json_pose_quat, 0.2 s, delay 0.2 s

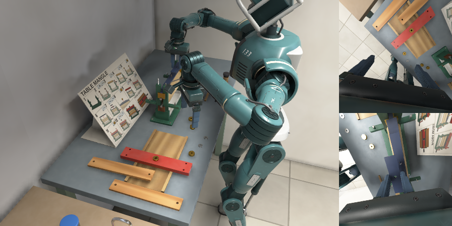R 405 -184 244, 1 0 -100, 96 -26 1, 28. L 337 290 305, 1 0 -100, 34 -94 0, 110. Base. Camera 350 1136 952, 5 -79 -61, -100 -7 0
{"right": {"position": [0.405, -0.184, 0.244], "rotation": [0.002, 0.795, 0.607, 0.004], "gripper": 0.028}, "left": {"position": [0.337, 0.290, 0.305], "rotation": [0.001, -0.985, -0.172, -0.004], "gripper": 0.110}, "base": [0.000, 0.000, 0.000]}

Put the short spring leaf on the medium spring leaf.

{"right": {"position": [0.408, -0.182, 0.243], "gripper": 0.016}, "left": {"position": [0.337, 0.291, 0.305]}}
